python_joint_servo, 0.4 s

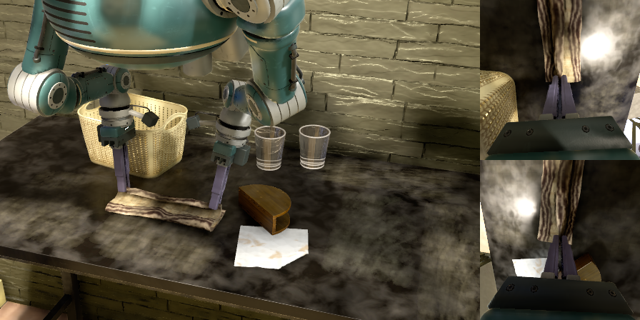R joints 28 -9 -67 54 37 -78 123, 199 58 40, -22 9 -97, 90 40 -17, 4. L joints -28 0 19 109 15 -89 96, 116 250 41, -7 -13 -99, -90 -41 12, 4. Torso joints 682. Camera -572 -690 682, 67 59 -45, 67 -74 1
right.servo_j([0.482, -0.165, -1.172, 0.945, 0.640, -1.353, 2.149])
right.gripper.move(0.004)
left.servo_j([-0.495, 0.008, 0.331, 1.911, 0.264, -1.553, 1.683])
left.gripper.move(0.004)
torso.move(0.682)

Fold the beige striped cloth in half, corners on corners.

right.servo_j([0.484, -0.167, -1.173, 0.942, 0.641, -1.353, 2.145])
right.gripper.move(0.005)
left.servo_j([-0.526, -0.004, 0.337, 1.949, 0.262, -1.507, 1.674])
left.gripper.move(0.019)
